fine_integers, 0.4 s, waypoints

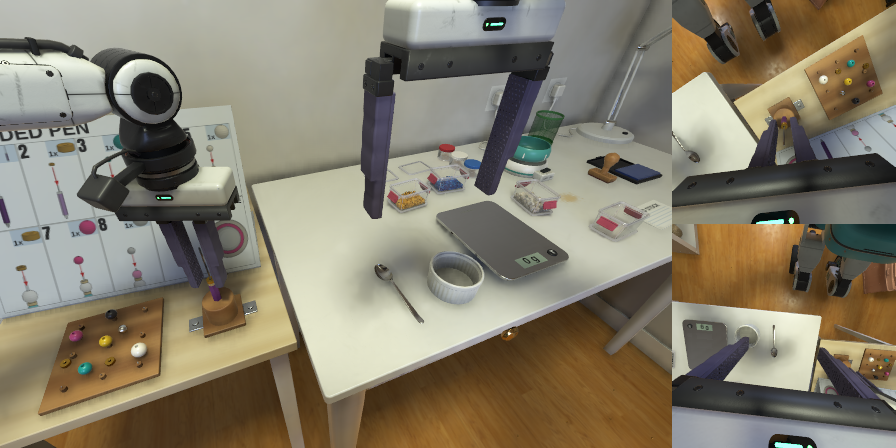R 385 -215 1022, 0 0 -100, 0 100 0, 128. L 503 51 861, 0 -1 -100, 31 95 -1, 24. Base. Camera 152 -28 1196, 75 -25 -61, -32 -95 0
38452,-21503,102208,-6,31413,3,12800,50275,5064,86063,-4993,-31013,82,2365,0,0,0

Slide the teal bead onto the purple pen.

38444,-21505,102214,-5,31412,4,12800,50211,5423,92809,-4990,-31020,89,2365,-6,-1,0
